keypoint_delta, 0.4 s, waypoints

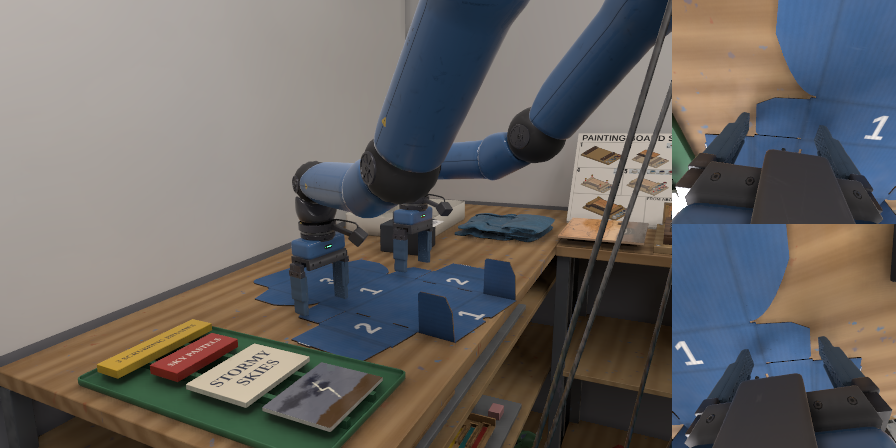R 164 364 1243, -2 100 -3, 61 3 79, 94. L -38 364 1008, 2 100 3, 69 -4 72, 94. Base. Camera 394, -1 21 98, 100 3 0

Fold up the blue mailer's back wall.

R497519495497500501497501501 L503519505500500501500501501 B500500500
